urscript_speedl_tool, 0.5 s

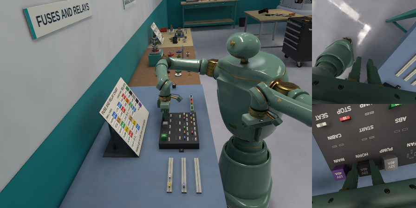R 4 704 1109, 0 100 0, -10 0 -100, 27. L 361 612 754, -1 100 0, -97 -1 -25, 15. Base. Camera 765, -4 48 88, 100 8 0

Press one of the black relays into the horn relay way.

speedl(in_tool([0.000, 0.000, -0.004, 0.00, 0.00, 0.00]), a=5) # right
rq_move(255) # right
speedl(in_tool([0.000, 0.000, 0.000, 0.00, 0.00, 0.00]), a=5) # left
rq_move(220) # left
set_base([0.000, -0.001, -0.002])
